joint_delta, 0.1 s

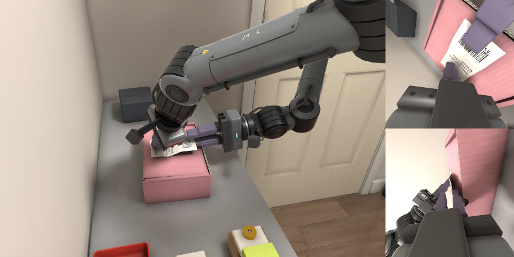R joints -5 11 -53 71 57 7 117, 451 -127 93, 99 -6 -14, -14 1 -99, 18. L joints 53 -3 -89 42 -35 -4 -39, 538 -135 85, 17 -53 -83, -29 77 -56, 0. Torso joints 688. Camera 581 469 497, -18 -83 -52, -98 21 0

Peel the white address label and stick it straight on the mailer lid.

R499502499504500499498500 L497494497488502503498500
